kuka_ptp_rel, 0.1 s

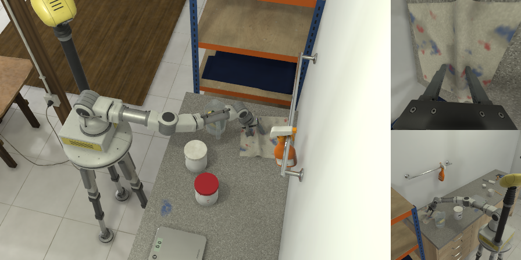R joints 4 96 85 42 84 -56 119, 759 239 30, 39 20 -90, -90 -14 -42, 47. Torso joints 435. Camera 799 -989 1739, -17 56 -81, 97 25 -3

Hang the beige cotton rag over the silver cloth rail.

PTP_REL {A1 -0.03, A2 0.17, A3 -0.04, A4 -0.13, A5 0.01, A6 0.13, A7 -0.13}
GRIP(20.3)
